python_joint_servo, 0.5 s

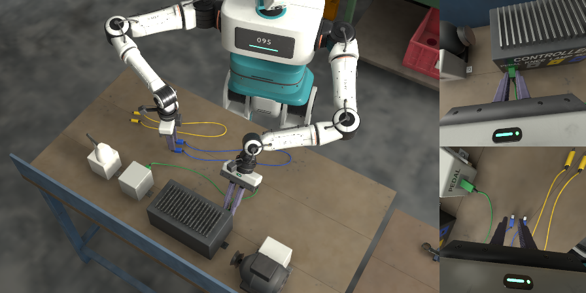R joints 93 59 -107 115 -94 77 -44, 404 -264 56, -1 0 -100, -98 -18 1, 30. L joints 73 18 -89 85 45 -64 60, 614 13 48, 55 -15 -82, -27 -96 0, 17. Torso joints 378. Base. Camera 1412 268 1607, -55 -19 -82, -30 95 -2
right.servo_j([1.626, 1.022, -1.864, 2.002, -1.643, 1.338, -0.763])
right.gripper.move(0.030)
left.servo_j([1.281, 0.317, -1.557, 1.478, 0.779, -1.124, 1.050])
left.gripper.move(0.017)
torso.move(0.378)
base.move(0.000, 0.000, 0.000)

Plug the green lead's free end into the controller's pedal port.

right.servo_j([1.557, 1.002, -1.888, 1.974, -1.707, 1.274, -0.754])
left.servo_j([1.282, 0.316, -1.557, 1.480, 0.783, -1.128, 1.050])
left.gripper.move(0.000)
